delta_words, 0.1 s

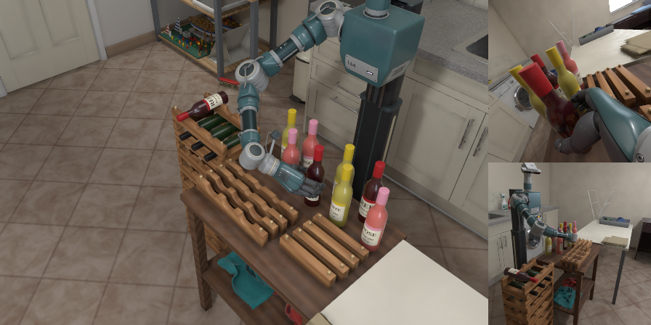R 221 1033 1070, 79 50 37, 43 0 -90, 73, tips 15 3 124, 21 91 126, 4 91 125, -13 91 122, -27 89 109. Base. Camera 1146, -1 67 74, 100 1 0

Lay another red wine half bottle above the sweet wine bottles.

R left 1 down 17 away 1 tipaway 0 close 1t500500500i500500500m500500500r500500500l499503499 B500500500
